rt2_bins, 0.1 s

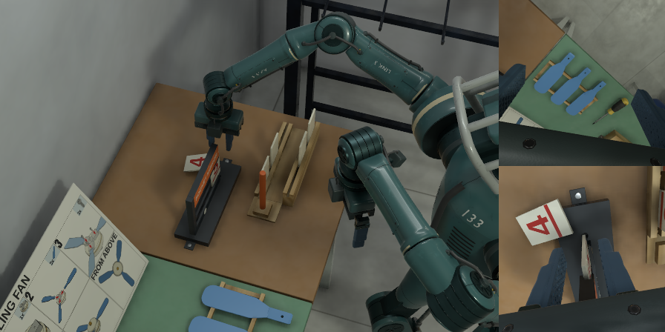R 530 -454 947, 1 -1 -100, -89 46 -1, 34. L 352 13 1251, 0 0 -100, 0 100 0, 110. Base. Camera 698 840 2571, -11 -59 -80, -98 20 -1

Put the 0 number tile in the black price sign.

0 124 128 131 128 129 163 176 128 128 128 128 128 128 0 128 128 128
